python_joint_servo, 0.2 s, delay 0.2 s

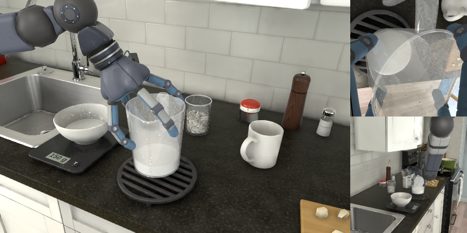R joints 27 32 78 -1 -80 54, 533 -272 1063, 45 -23 -86, 8 -95 30, 123, tips 0 -67 148, 79 -4 147, 0 72 150, -61 -3 147. Torso joints 641. Base. Camera 328 -750 1352, 42 78 -46, 89 -46 2
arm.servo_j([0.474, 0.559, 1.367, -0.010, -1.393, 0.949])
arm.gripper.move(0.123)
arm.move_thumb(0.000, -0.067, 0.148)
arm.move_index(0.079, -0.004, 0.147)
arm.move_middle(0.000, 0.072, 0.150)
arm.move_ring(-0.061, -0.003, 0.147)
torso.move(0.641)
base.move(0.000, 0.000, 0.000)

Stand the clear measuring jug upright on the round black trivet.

arm.servo_j([0.475, 0.556, 1.363, -0.014, -1.385, 0.952])
arm.gripper.move(0.107)
arm.move_thumb(-0.002, -0.039, 0.146)
arm.move_index(0.042, -0.004, 0.151)
arm.move_middle(0.005, 0.056, 0.152)
arm.move_ring(-0.018, -0.012, 0.138)
